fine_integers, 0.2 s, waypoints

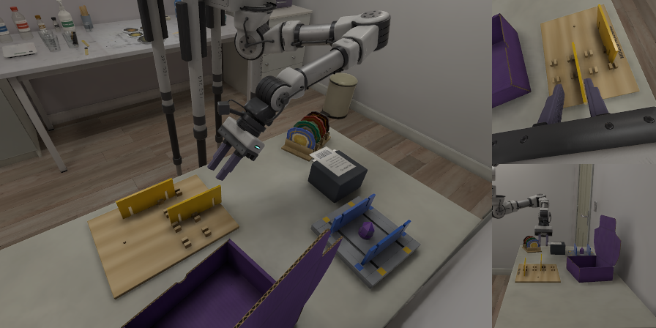R 521 -393 141, -11 -68 -72, -99 17 0, 32. Base. Camera 911 -687 587, -53 53 -66, 69 72 3
52107,-39297,14106,16051,-18982,6407,3220,0,0,0

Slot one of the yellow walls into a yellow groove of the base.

51258,-40027,13107,16052,-18992,6419,3219,3,1,0
